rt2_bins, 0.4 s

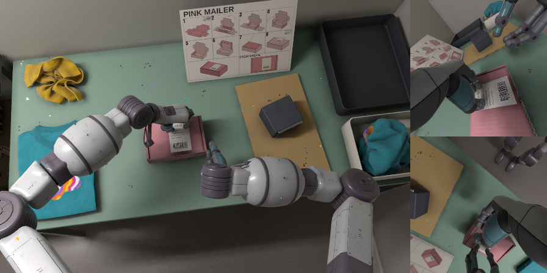R 608 -29 937, 88 5 -47, -47 -3 -88, 18, tips 21 39 153, 30 77 154, 6 78 154. L 732 81 865, 0 -1 -100, -30 95 -1, 30, tips 21 -32 153, 30 -83 155, 6 -83 154. Base. Camera 297 35 2106, 30 -4 -95, -12 -99 0

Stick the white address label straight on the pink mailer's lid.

0 128 120 131 128 128 128 216 128 128 128 128 128 128 128 128 128 128 128 128 128 128 128 183 128 128 128 127 128 128 128 127 128 128 128 128
